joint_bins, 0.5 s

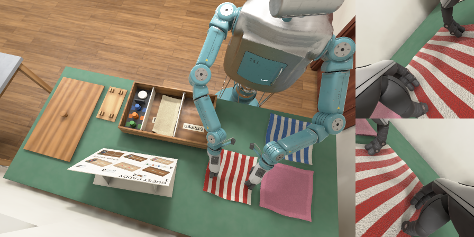R joints 83 5 -104 51 59 -38 46, 654 -19 17, 2 0 -100, 94 33 2, 39, tips 15 20 124, 21 74 125, 4 74 125. L joints 59 27 -61 78 27 -63 49, 625 164 18, 3 0 -100, -100 1 -3, 39, tips 14 -20 125, 21 -74 125, 4 -74 125. Torso joints 293. Base. Camera 844 -84 1063, -32 -20 -93, -43 90 -4

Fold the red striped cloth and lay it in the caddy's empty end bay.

127 128 128 127 128 128 127 26 129 146 124 127 117 126 128 122 126 128 128 128 127 128 128 128 51 129 116 125 128 136 126 128 132 127 128 128 128 128
